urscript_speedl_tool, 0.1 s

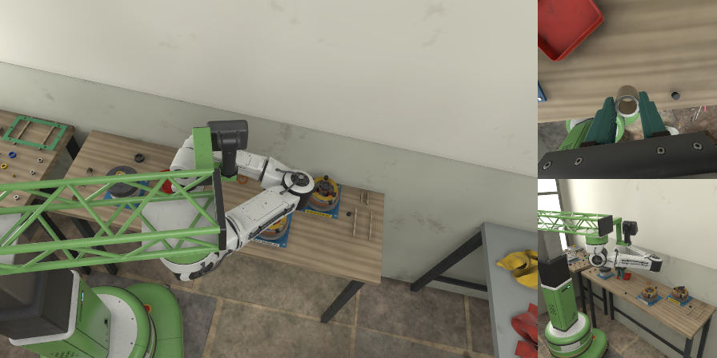R -149 1203 658, -1 100 0, 99 1 -14, 34. Base. Camera 1313, 8 84 54, 100 -10 0

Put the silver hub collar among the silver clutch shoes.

speedl(in_tool([0.015, 0.237, -0.047, 0.03, 0.01, 0.07]), a=5)
rq_move(180)
set_base([0.000, 0.000, 0.00])
